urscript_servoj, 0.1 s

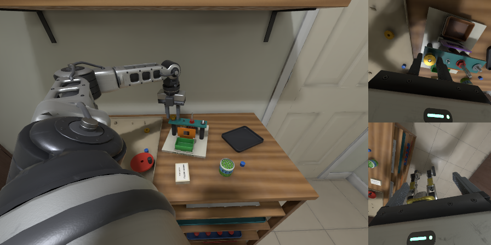R joints 138 45 -107 108 -53 97 -120, 361 -181 365, 0 0 -100, 0 -100 0, 110. L joints 55 87 -57 89 -92 87 44, 371 530 131, 0 0 -100, 68 -74 0, 36. Torso joints 450. Base. Head 53 37. Camera 92 70 497, 48 64 -60, 80 -60 0
servoj([2.4080, 0.7837, -1.8751, 1.8817, -0.9315, 1.6956, -2.0940]) # right
rq_move(0) # right
servoj([0.9524, 1.5175, -0.9999, 1.5564, -1.6009, 1.5229, 0.7747]) # left
rq_move(172) # left
set_torso([0.450])
set_base([0.000, 0.000, 0.0000])
set_head([0.9299, 0.6471])

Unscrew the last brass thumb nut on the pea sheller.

servoj([0.9409, 1.5178, -0.9880, 1.5573, -1.6012, 1.5226, 0.3125]) # left
set_head([0.9280, 0.6470])
